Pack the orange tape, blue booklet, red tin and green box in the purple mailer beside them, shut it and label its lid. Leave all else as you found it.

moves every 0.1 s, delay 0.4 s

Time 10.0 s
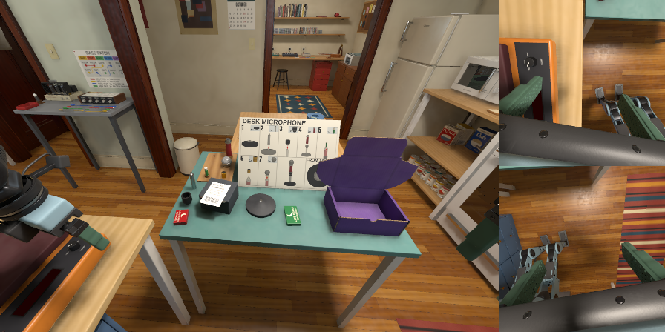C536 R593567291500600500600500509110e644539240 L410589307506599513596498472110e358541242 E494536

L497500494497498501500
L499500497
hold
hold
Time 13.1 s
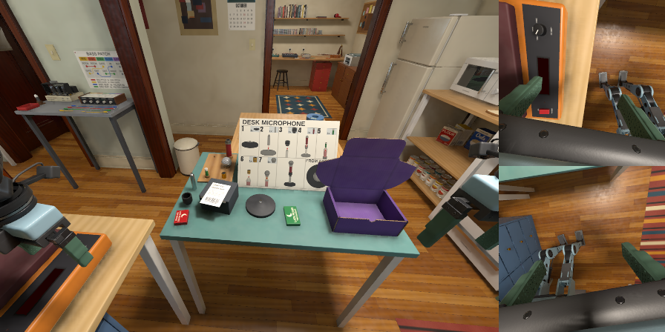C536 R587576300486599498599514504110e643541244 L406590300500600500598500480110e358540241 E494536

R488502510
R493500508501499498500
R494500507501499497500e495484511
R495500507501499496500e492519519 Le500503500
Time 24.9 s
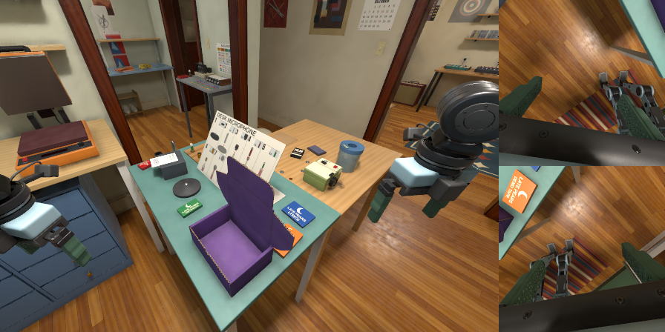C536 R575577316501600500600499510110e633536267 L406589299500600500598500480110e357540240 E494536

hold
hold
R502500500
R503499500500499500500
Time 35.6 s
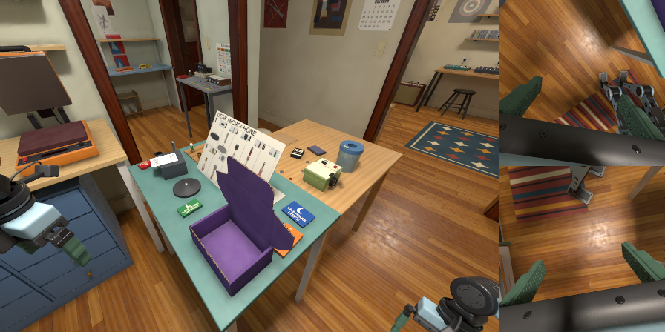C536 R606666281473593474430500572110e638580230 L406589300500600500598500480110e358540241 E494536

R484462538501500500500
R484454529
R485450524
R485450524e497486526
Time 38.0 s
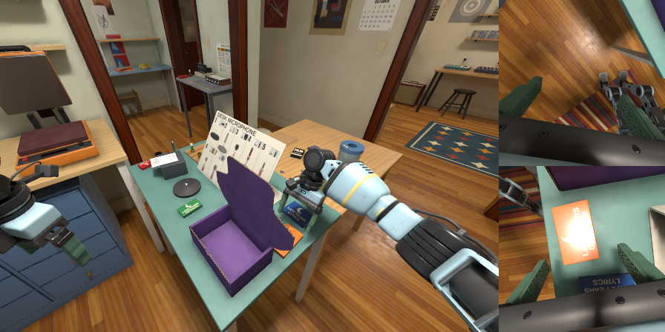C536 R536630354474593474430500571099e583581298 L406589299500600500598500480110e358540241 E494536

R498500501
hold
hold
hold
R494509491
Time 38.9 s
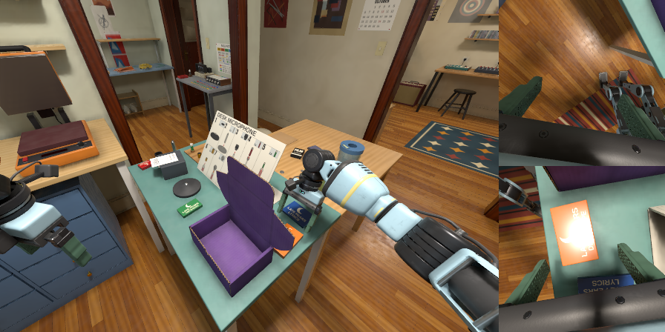C536 R535631354474593475430500572099e583581299 L406589299500600500598500480110e358540241 E494536

R493519493499500501500
R496512497
hold
hold
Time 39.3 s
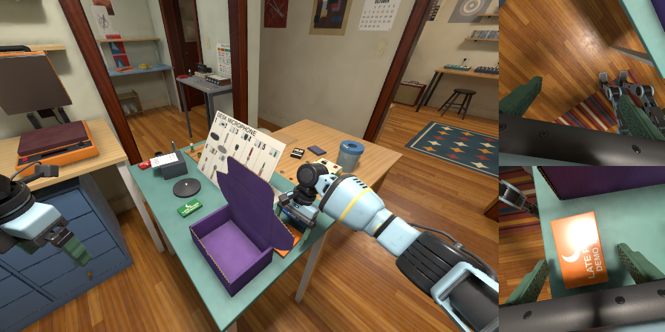C536 R530640347474593475430500571099e584587295 L406589299500600500598500480110e358540241 E494536

R500500499500500500460
R500500500500500500460
R500500500500500500460
R499499500500500500460
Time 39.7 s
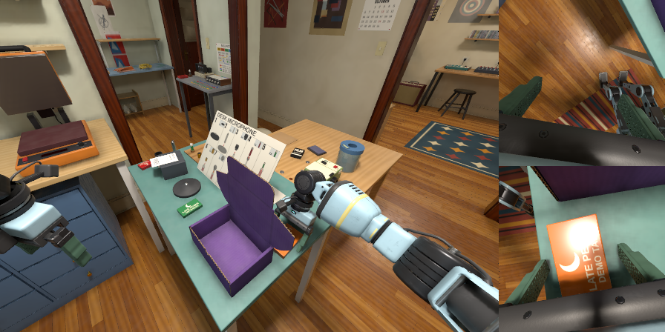C536 R529644346473593474430500571099e583589294 L406589299500600500598500480110e358540241 E494536

R500500500500500500490
R500500500500500500490
R500500500500500500490
hold
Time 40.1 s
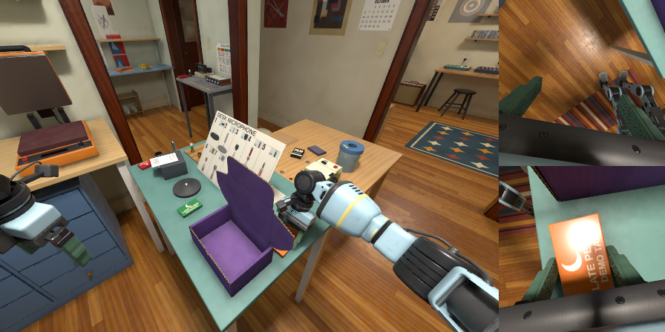C536 R529644345473593474430500571068e583589294 L406589299500600500598500480110e358540241 E494536

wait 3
R504485504500501500500
R508469507500502499500
R509459507500507498500
R507459503499512498500e514485504
R504461499498516497500
R503466497498517496500
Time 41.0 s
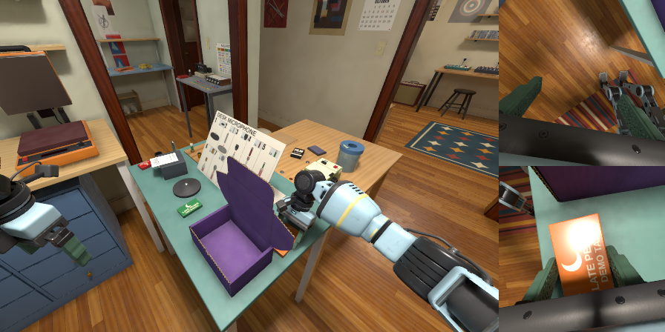C536 R529642346473593474430500572068e583588294 L406589299500600500598500480110e358540240 E494536

R501469496498518496500
R501469496498519497500
R500468496498519497500e511485502
R501469496498519496500e513480503
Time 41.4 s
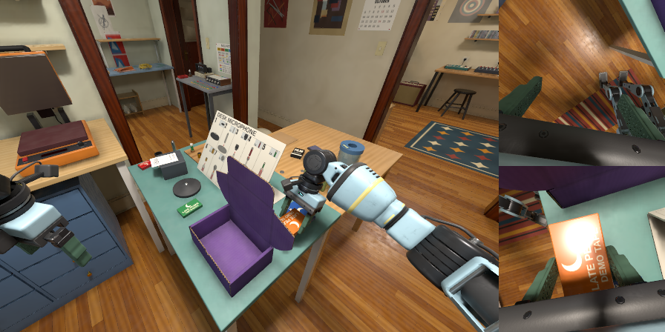C536 R532623347472594478446503584068e589582296 L406589299500600500598500480110e358540240 E494536

R501468496498519496500e513477504
R501470495498518497500e510480503
R501468496498518497500e508480503
R501468496498519496500e507476503
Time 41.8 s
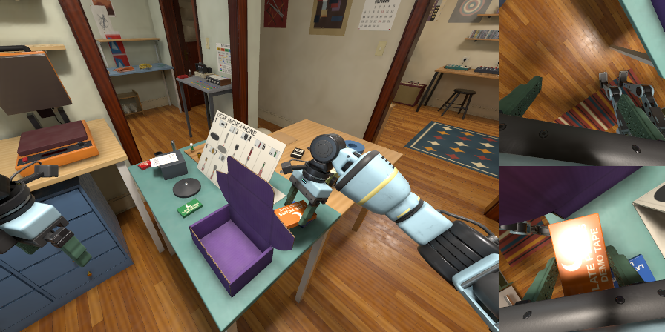C536 R532611346472595484468507595068e593578296 L406589299500600500598500480110e358540241 E494536

R501469496498519496500e507475503
R501469496499519496500e507472503
R501470495498519496500e506473503
R501468496498519496500e505471502
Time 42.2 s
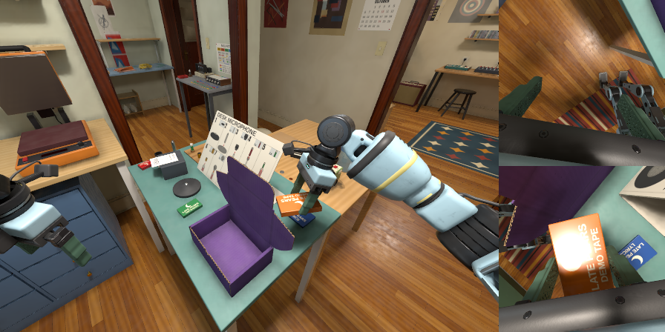C536 R533596344474596490500510599068e598567298 L406589299500600500598500480110e358540241 E494536

R501469496498518497500e503471502
R501469496499518497500e502470501
R501469495499519496500e501470500
R502468495498519496500e500468499
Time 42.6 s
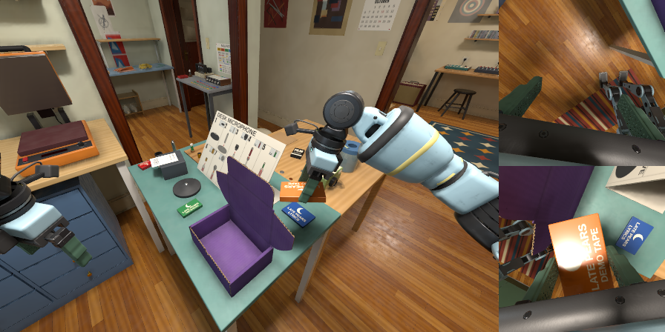C536 R533584343477597495525511596068e600558299 L406589299500600500598500480110e358540241 E494536

R501469495498519496500e498469499
R501469496498519496500e497468498
R499470495499518496500e496468497
R496472494499518497500e495469496
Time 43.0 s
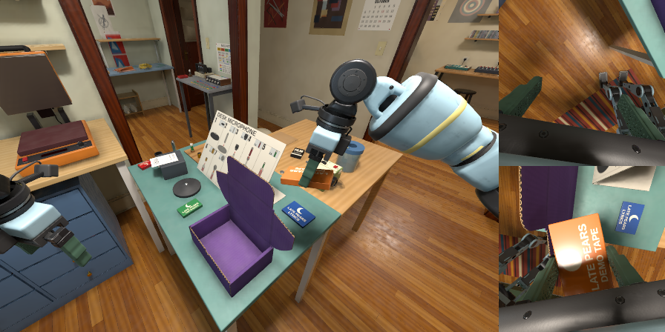C536 R534571341481598499551511585068e601545299 L406589299500600500598500480110e358540240 E494536

R490476493499519497500e489473499
R483481493500519497500e485474500
R475487492501519497500e482473500
R469489490501519497500
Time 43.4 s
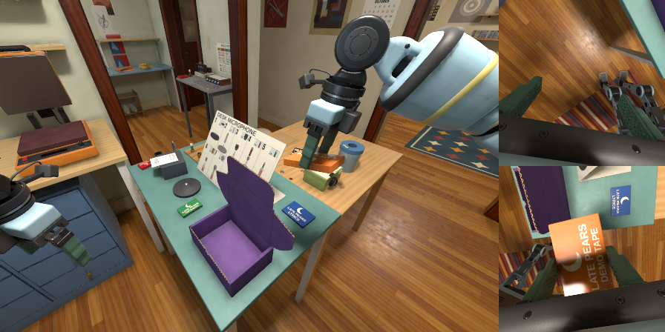C536 R534558339487599501574509567068e600531298 L406589299500600500598500480110e358540241 E494536

R462494488501519497500
R457498487502519498500
R454500488502519498500
R454500488502519498500
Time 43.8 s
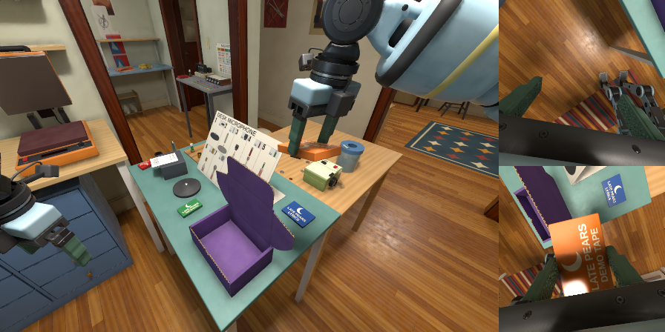C536 R527549336492600504590505544068e594519298 L406589300500600500598500480110e358540241 E494536

R454501487502519498500e456486501
R456503488503519498500
R460510491503519498500
R466519494504518498500
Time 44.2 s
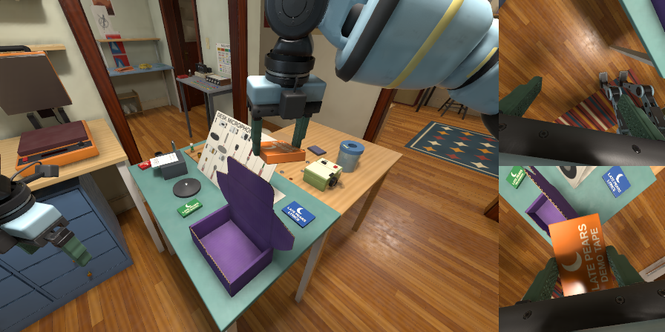C536 R509548331498600508599501517068e579514301 L406589299500600500598500480110e358540241 E494536

R474530499504518498500
R481539503505518498500
R489547506505517498500e484514504
R496552509506516498500e488515505
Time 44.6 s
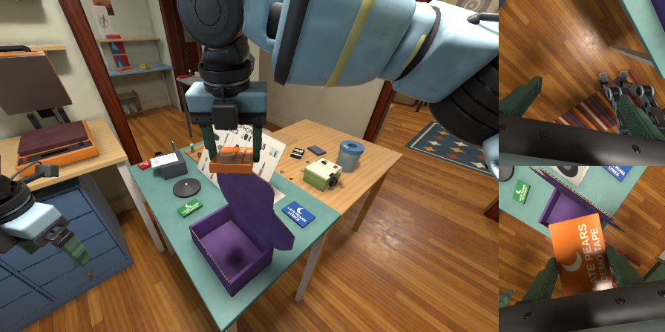C536 R490550327504599511599497488068e561509301 L406589300500600500598500480110e358540241 E494536

R500554511506515498500
R500554511506514498500
R500552511506514498500e488531507
R500554511505514498500e487534506
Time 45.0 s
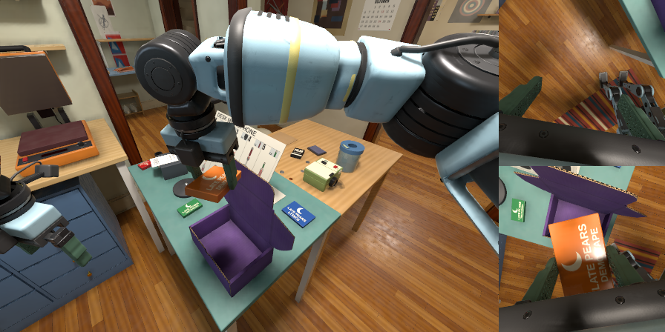C536 R482565327512598516592495462068e550514302 L406589299500600500598500480110e358540241 E494536

R500555511505514498500e484531503
R500554510506514498500e483529501
R500546509506513499500e484525499
R500538507504510499500
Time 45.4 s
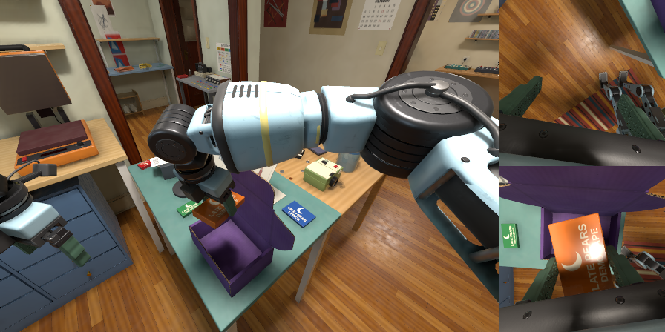C536 R482588332519596521582496442068e545524305 L406588299500600500598500480110e358540240 E494536

R500521504502506500500
R500508501501502500500
hold
hold
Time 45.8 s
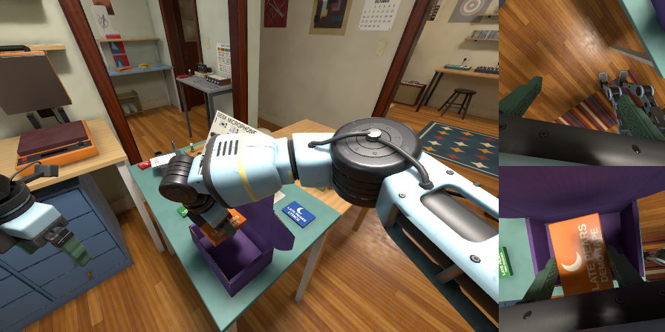C536 R482611336527593524568499426068e539538305 L406589299500600500598500480110e358540241 E494536

hold
hold
R502514501
R505529503
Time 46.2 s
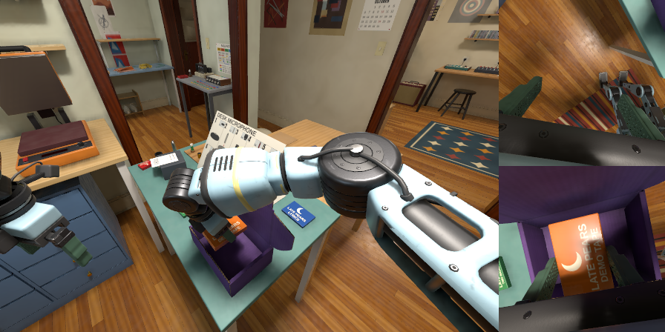C536 R482617337528593525564501423068e536542305 L406589300500600500598500480110e358540241 E494536

R506539503
R505538503
R504536503e496520498
R504530503e496516498
R503524501
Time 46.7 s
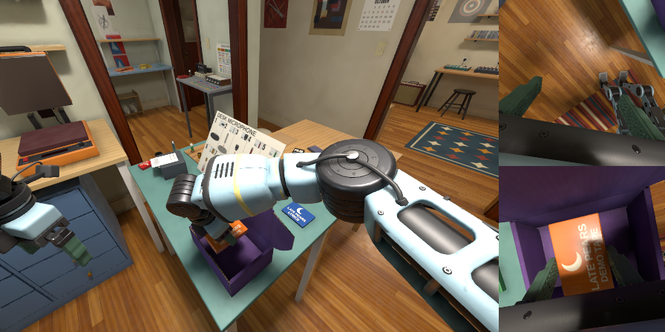C536 R483623338529593524564500423068e536545305 L406589300500600500598500480110e358540241 E494536

R501517500500500500517
R500509500
hold
hold
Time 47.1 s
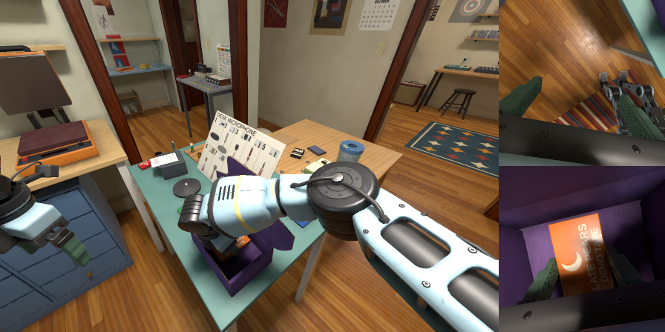C536 R485639339529593524564500423068e535554304 L406589299500600500598500480110e358540241 E494536

hold
hold
R500484500
R500466500
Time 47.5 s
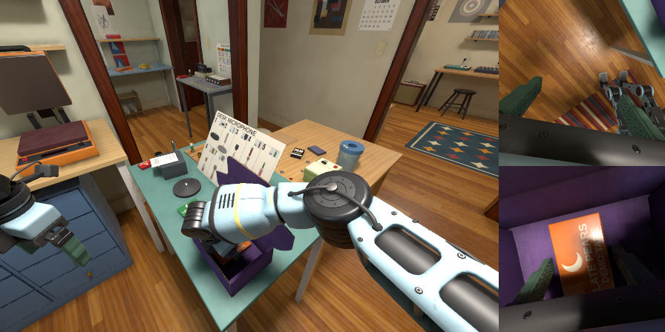C536 R485643339529593524564500423085e535557304 L406589299500600500598500480110e358540241 E494536

R500452500e509468505
R501448499e508465504
R500445500500498500500e510463502
R500446500499495500500
R500446500498492499500
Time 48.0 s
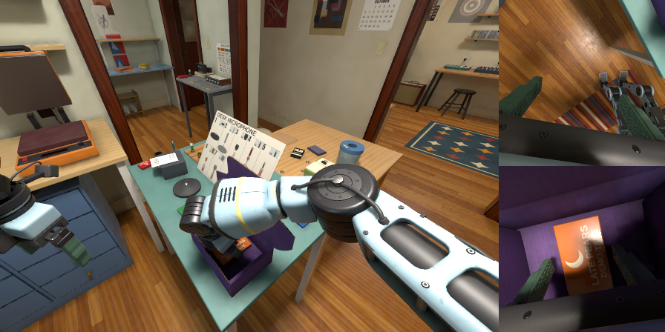C536 R485636339529593525564500423085e536553305 L406589299500600500598500480110e358540240 E494536

R500446500498489499503
R499445500499487500500e511468497
R500445500499487500500e512467495
R501446500498487500500e512470494
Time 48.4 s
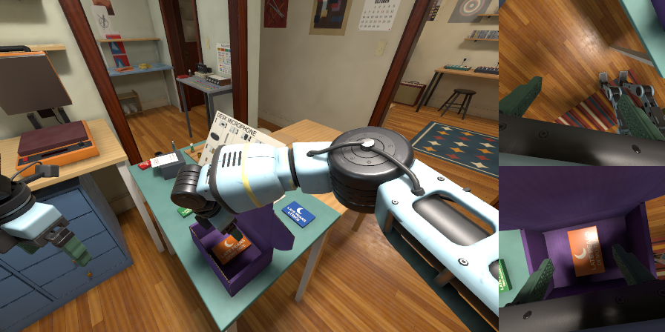C536 R485613339527593525567501426085e541538306 L406589300500600500598500480110e358540241 E494536

R505447502498487500503
R514451507498486500500
R525457512498484500503
R536470517498484500500
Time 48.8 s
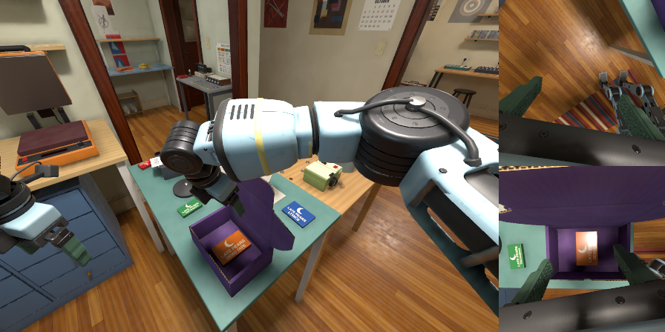C536 R485589339523593528579499439088e546525305 L406589299500600500598500480110e358540241 E494536

R544483520498485500500e543493498
R548493522498486500500
R548497523499487500504
R548500523499488500500
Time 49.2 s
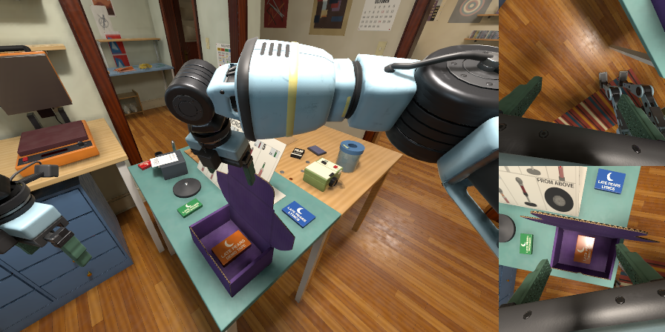C536 R491568342516594529590498457094e555515303 L406589299500600500598500480110e358540241 E494536

R549500522498488500500
R549500522498488500500e537507492
R549500523499488500504e533506491
R548504522499487500500e531510491
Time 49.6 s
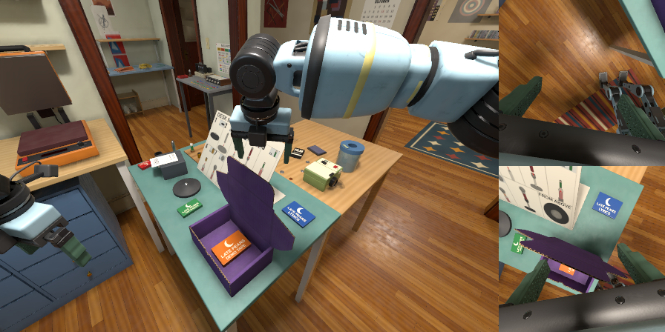C536 R510563351510595530597497478098e575515302 L406589299500600500598500480110e358540240 E494536

R547511521498486500500e527513493
R540522519498484500500
R532536515498484500500
R520545510499484500500
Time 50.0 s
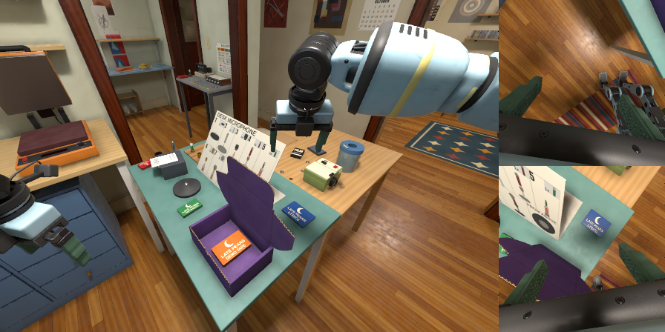C536 R531563360504596529600497496102e591518299 L406589299500600500598500480110e358540240 E494536

R510551505499486500500
R502554501499487500500e505524502
R499554500499487500500e502523502
R499555500499487500500e500524503
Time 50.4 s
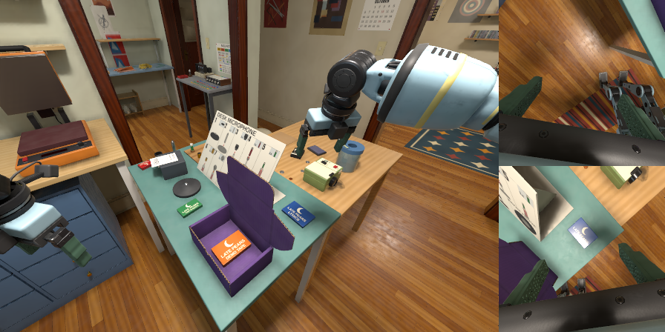C536 R549573368498597526598497518102e601526296 L406589299500600500598500480110e358540240 E494536

R499555500499488500500e498525503
R499556499498488500500e496527503
R499552500499488501500e494525504
R499548500499490500500
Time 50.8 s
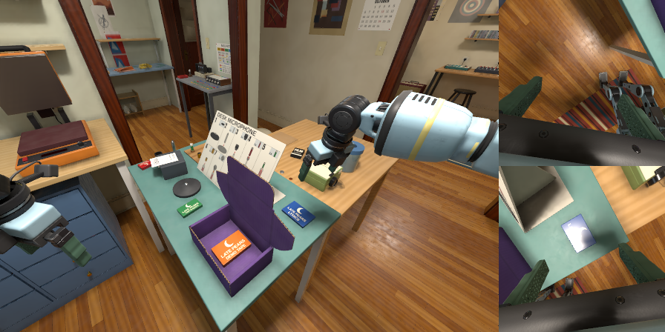C536 R552596369493597523592498539102e604537297 L406589299500600500598500480110e358540241 E494536

R499538500499492500500
R499521500500495500500
hold
hold
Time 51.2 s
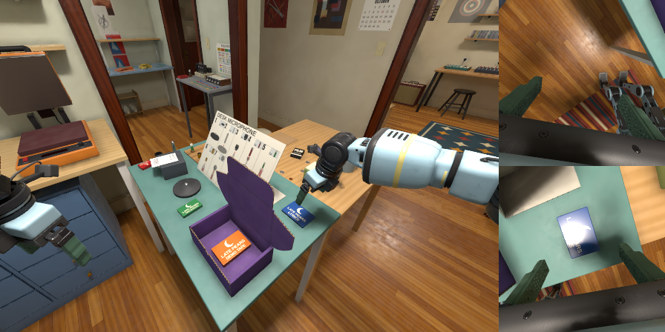C536 R551620369489598519584499555102e602548299 L406589300500600500598500480110e358540241 E494536

hold
R494510507
R488521513
R488525512
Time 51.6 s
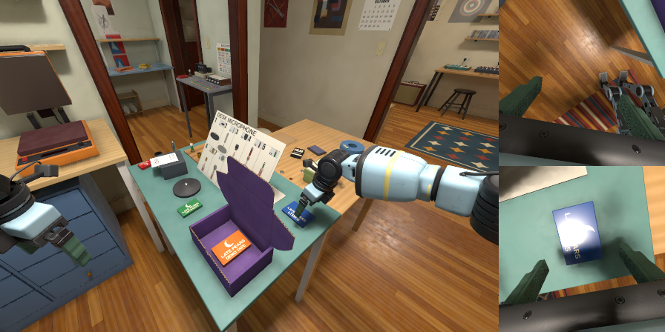C536 R551630369488598517579499562102e600554299 L406589299500600500598500480110e358540240 E494536

R492521509
R495519506
R496519505
R498512503
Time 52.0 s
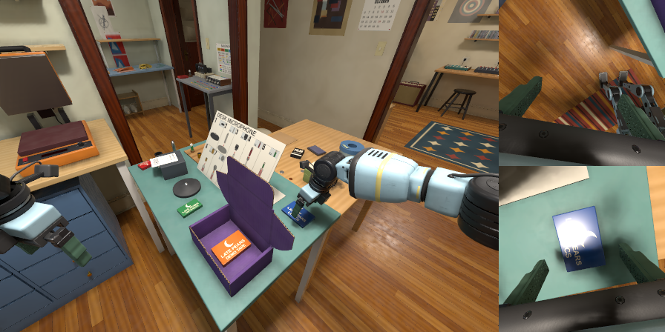C536 R549634371488598517579499562102e596557301 L406589299500600500598500480110e358540241 E494536

hold
hold
R500500500500500501460
R500500500500500501460
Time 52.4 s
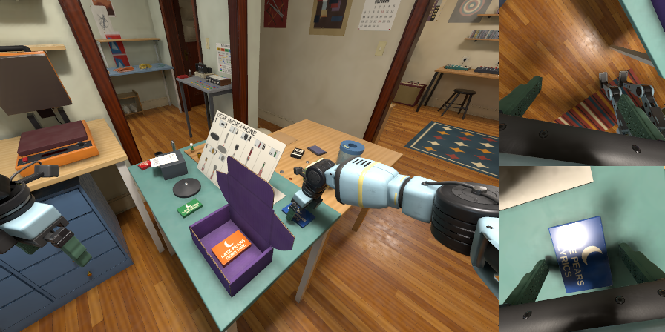C536 R546643374488598517579499561102e589562303 L406589299500600500598500480110e358540241 E494536

R500500500500501500460
R500500500500500500460
R500500500500500500490
R500500500500500500490
